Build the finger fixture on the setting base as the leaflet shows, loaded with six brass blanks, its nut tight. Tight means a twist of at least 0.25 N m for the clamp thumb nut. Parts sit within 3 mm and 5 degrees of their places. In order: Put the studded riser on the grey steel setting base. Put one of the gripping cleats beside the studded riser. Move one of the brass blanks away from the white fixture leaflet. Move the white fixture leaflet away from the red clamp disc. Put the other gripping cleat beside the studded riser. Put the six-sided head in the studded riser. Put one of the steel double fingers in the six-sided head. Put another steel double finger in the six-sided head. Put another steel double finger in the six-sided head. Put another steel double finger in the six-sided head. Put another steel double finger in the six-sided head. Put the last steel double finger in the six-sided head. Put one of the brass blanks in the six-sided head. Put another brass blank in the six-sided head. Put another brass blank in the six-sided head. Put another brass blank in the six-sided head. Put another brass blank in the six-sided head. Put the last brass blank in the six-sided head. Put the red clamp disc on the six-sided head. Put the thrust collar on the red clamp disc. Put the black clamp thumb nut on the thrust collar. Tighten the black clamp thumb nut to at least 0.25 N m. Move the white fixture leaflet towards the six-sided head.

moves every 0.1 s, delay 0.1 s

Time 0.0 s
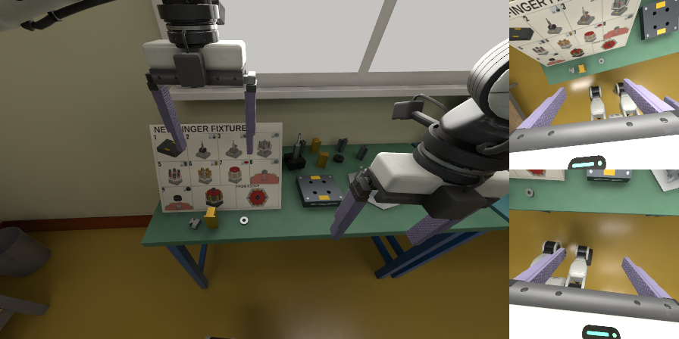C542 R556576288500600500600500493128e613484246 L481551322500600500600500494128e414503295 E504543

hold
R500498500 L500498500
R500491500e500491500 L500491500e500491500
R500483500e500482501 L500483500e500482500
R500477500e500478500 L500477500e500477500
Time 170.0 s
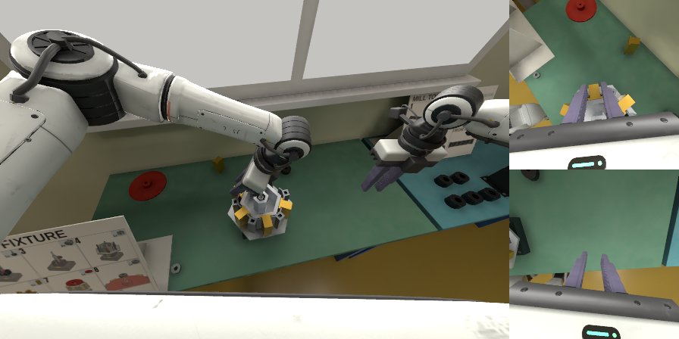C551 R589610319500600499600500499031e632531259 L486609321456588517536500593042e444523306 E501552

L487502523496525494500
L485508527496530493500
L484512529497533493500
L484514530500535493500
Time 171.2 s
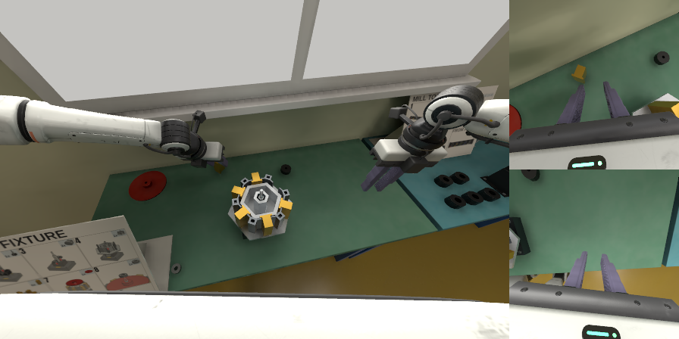C551 R589610319500600500600500499031e632531259 L466624358522585547596490472042e394530291 E501552

L488509525513524501500e489514492
L492507519510517501500
L496504513506510501500
L499501506503504501500
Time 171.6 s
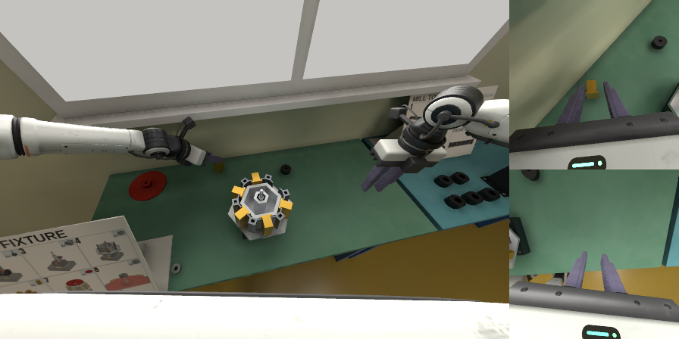C551 R589610319500600499600500499031e632531259 L462628367538577552582498443042e392533289 E501552

L500500502
hold
hold
L502506504
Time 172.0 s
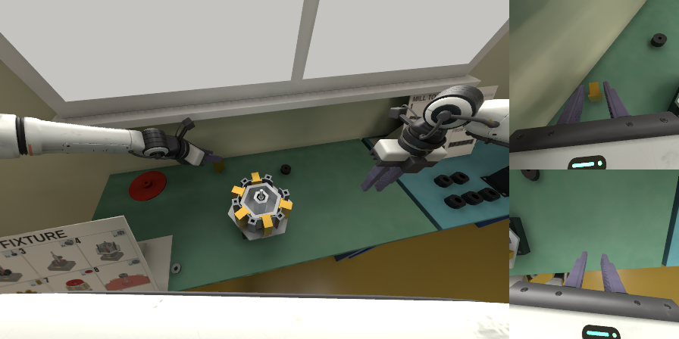C551 R589610319500600499600500499031e632531259 L462628368538576552581500441042e392533290 E501552

L505513509499500500500
L509519513
L511522515
L510520513
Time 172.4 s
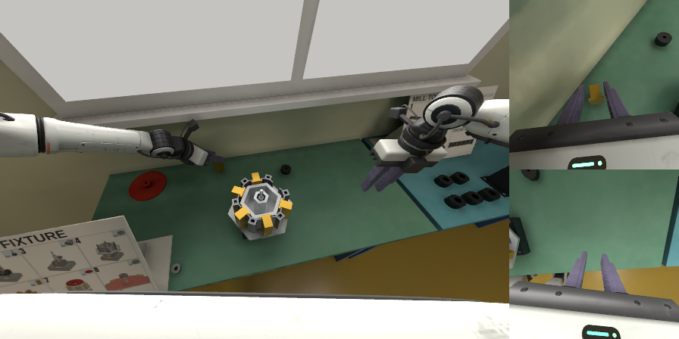C551 R589610319500600499600500499031e632531259 L465634372538577551581499441042e400537295 E501552

L507514510500500500460
L503507506500500500460
L501502502501500500460
L499500500501500500473
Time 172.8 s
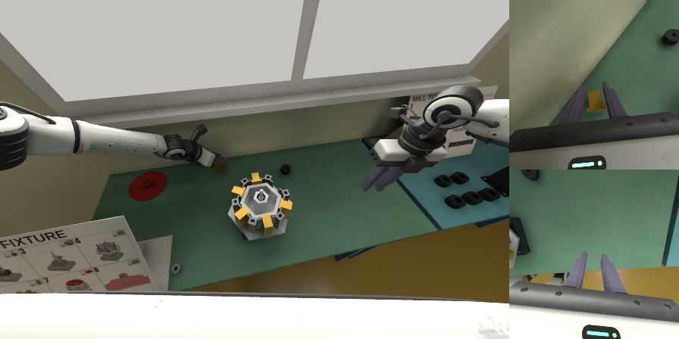C551 R589610319500600499600500499031e632531259 L467639376538577551580499441024e404540297 E501552

L499499500500500500500
L501492497
L504483493
L514470485501501500500
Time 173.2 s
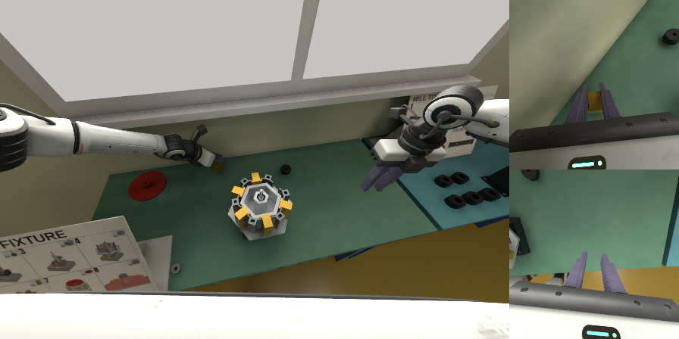C551 R589610319500600499600500499031e632531259 L467638375538577551581500441024e402538296 E501552

L525461474501502500500
L534454469501504500500
L538452467500505501500
L541451467498505501500
